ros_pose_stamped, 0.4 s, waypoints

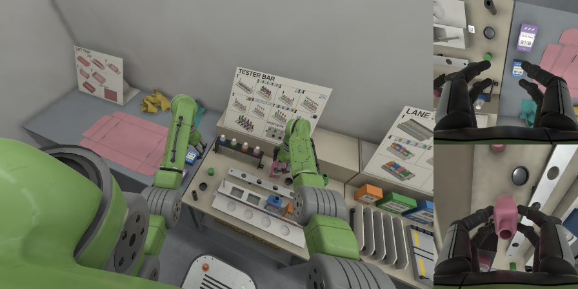R 628 -62 95, 0 0 -100, -96 -29 0, 34, tips 18 -25 146, 18 25 146, -18 25 146, -18 -25 146. L 473 310 197, 0 0 -100, -12 99 0, 51, tips 18 34 147, 18 -34 146, -18 -34 146, -18 34 146. Base. Camera 103 31 846, 55 24 -80, 40 -92 0
right_pose: {position: {x: 0.6280, y: -0.0622, z: 0.0953}, orientation: {x: 0.805, y: -0.594, z: -0.002, w: 0.001}}
right_gripper: {position: 0.0341}
right_thumb: {thumb_x: 0.0184, thumb_y: -0.0249, thumb_z: 0.1459}
right_index: {index_x: 0.0184, index_y: 0.0251, index_z: 0.1457}
right_middle: {middle_x: -0.0184, middle_y: 0.0249, middle_z: 0.1459}
right_ring: {ring_x: -0.0184, ring_y: -0.0252, ring_z: 0.1459}
left_pose: {position: {x: 0.4735, y: 0.3099, z: 0.1970}, orientation: {x: -0.059, y: 0.998, z: -0.002, w: 0.001}}
left_gripper: {position: 0.0515}
left_thumb: {thumb_x: 0.0184, thumb_y: 0.0336, thumb_z: 0.1466}
left_index: {index_x: 0.0184, index_y: -0.0339, index_z: 0.1462}
left_middle: {middle_x: -0.0184, middle_y: -0.0337, middle_z: 0.1461}
left_ring: {ring_x: -0.0184, ring_y: 0.0335, ring_z: 0.1460}
base: {forward: 0.0000, left: 0.0000, turn_left: 0.000}

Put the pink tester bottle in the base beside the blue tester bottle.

right_pose: {position: {x: 0.5941, y: -0.0509, z: 0.1293}, orientation: {x: 0.788, y: -0.616, z: -0.002, w: -0.001}}
right_gripper: {position: 0.0184}
right_thumb: {thumb_x: 0.0184, thumb_y: 0.0043, thumb_z: 0.1331}
right_index: {index_x: 0.0184, index_y: -0.0145, index_z: 0.1261}
right_middle: {middle_x: -0.0184, middle_y: -0.0153, middle_z: 0.1253}
right_ring: {ring_x: -0.0184, ring_y: 0.0150, ring_z: 0.1257}
left_pose: {position: {x: 0.4735, y: 0.3100, z: 0.1969}, orientation: {x: -0.059, y: 0.998, z: -0.002, w: 0.001}}
left_gripper: {position: 0.0520}
left_thumb: {thumb_x: 0.0184, thumb_y: 0.0335, thumb_z: 0.1467}
left_middle: {middle_x: -0.0184, middle_y: -0.0340, middle_z: 0.1461}
left_ring: {ring_x: -0.0184, ring_y: 0.0342, ring_z: 0.1460}
